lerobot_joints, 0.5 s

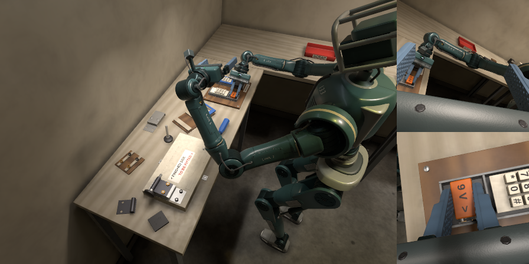R joints 58 25 -49 68 -89 84 -75, 548 -79 43, -10 64 -76, 97 24 8, 25. L joints 58 42 -3 90 -56 87 -14, 461 228 425, 12 -99 -7, -93 -13 33, 110. Torso joints 389. Base. Camera 43 881 894, 42 -53 -74, -79 -61 -1
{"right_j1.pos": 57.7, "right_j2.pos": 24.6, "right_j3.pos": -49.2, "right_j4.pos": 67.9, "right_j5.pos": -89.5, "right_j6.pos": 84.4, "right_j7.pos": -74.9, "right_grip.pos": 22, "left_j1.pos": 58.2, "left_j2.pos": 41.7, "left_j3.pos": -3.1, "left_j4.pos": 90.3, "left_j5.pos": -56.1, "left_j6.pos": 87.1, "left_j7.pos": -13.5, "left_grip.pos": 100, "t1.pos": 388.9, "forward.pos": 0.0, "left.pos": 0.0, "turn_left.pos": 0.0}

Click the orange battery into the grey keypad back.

{"right_j1.pos": 59.1, "right_j2.pos": 21.8, "right_j3.pos": -50.5, "right_j4.pos": 61.0, "right_j5.pos": -88.6, "right_j6.pos": 87.3, "right_j7.pos": -76.2, "right_grip.pos": 13, "left_j1.pos": 58.3, "left_j2.pos": 41.6, "left_j3.pos": -3.3, "left_j4.pos": 90.1, "left_j5.pos": -56.2, "left_j6.pos": 87.2, "left_j7.pos": -13.6, "left_grip.pos": 100, "t1.pos": 388.5, "forward.pos": -0.1, "left.pos": 0.2, "turn_left.pos": 0.0}
